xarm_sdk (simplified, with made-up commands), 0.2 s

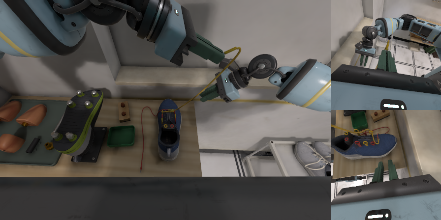R 524 -155 945, 8 67 -74, 100 -2 9, 14. L 408 -100 1200, 1 -88 -48, -100 0 -2, 3. Base. Head 0 54. Camera 164 0 1350, 59 0 -81, 0 -100 0
right.set_servo_cartesian([524.0, -154.6, 944.9, 173.2, -42.1, 93.3])
right.set_gripper_position(109)
left.set_servo_cartesian([407.7, -100.1, 1199.8, -177.9, -61.5, -91.7])
left.set_gripper_position(23)
base.move(0.0, 0.0, 0.0)
head.move(-0.1, 54.0)

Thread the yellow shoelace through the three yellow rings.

right.set_servo_cartesian([524.0, -154.5, 944.1, 173.3, -42.1, 93.2])
left.set_servo_cartesian([400.3, -123.4, 1164.7, -188.5, -56.0, -85.7])
left.set_gripper_position(0)
base.move(0.0, 0.1, 0.0)
